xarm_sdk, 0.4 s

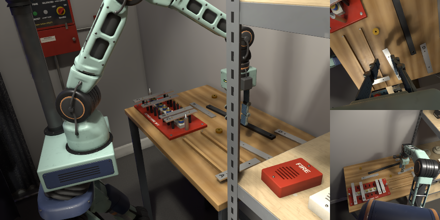R 519 -59 96, -1 0 -100, 99 13 -1, 41. Base. Camera 109 -840 577, 19 88 -44, 96 -25 -10
arm.set_servo_cartesian([518.8, -58.8, 96.5, -179.6, 0.0, 97.2])
arm.set_gripper_position(254)
base.move(0.0, 0.0, 0.0)

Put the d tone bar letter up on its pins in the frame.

arm.set_servo_cartesian([549.9, -121.2, 62.1, -179.9, 0.4, 109.4])
